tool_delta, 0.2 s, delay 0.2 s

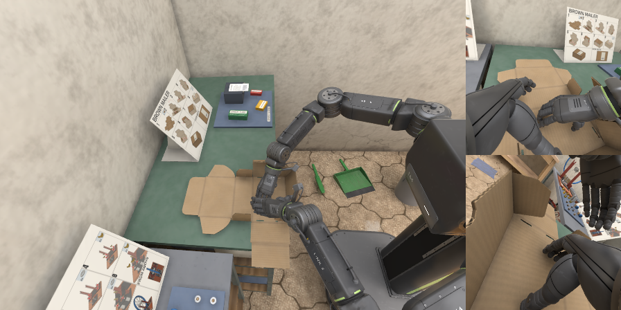R 63 830 487, -6 100 1, -45 -2 -89, 81, tips 12 -8 104, 18 86 105, 3 86 105, -11 86 103, -23 85 87. L 71 724 426, 17 67 72, 98 -17 -8, 81, tips 13 31 89, 18 -110 89, 3 -111 91, -10 -112 88, -26 -105 70. Base. Camera 844, -7 75 66, 100 10 0

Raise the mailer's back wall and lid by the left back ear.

R500498513503501501486t501505501i500499500m499491502r500500500l500500500 L476532525526501529500t499500500i500500500m500500500r500500500l501500500 B500500500
